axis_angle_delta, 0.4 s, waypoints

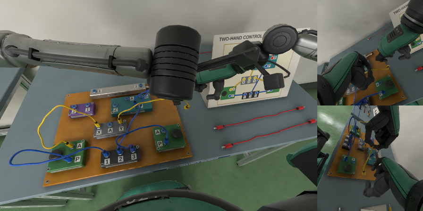R 356 -199 986, 0 0 -100, 37 93 0, 24, tips 17 19 107, 16 74 108, 6 44 74, -10 40 66, -21 39 60. L 337 -108 1031, 0 -18 -98, -100 0 0, 0, tips 18 -39 106, 19 -51 108, 7 -45 63, -10 -43 56, -22 -42 51. Base. Head -11 49. Camera 117 -15 1316, 57 -13 -81, -20 -98 2

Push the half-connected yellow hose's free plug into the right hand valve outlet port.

right position: 0.0 -6.7 3.1; rotation: 0.09 -0.36 -0.93 0.5; gripper: 2.5; thumb: 0.0 0.0 0.0; index: 0.0 0.0 0.0; middle: 0.0 0.0 0.0; ring: 0.0 0.0 0.0; little: 0.0 0.0 0.0
left position: 0.0 0.0 0.0; thumb: 0.1 -0.7 -0.3; index: 0.1 0.7 -0.5; middle: 0.0 0.1 0.1; ring: -0.1 0.0 0.0; little: 0.1 0.1 0.1
base: 0.0 0.0 0.0
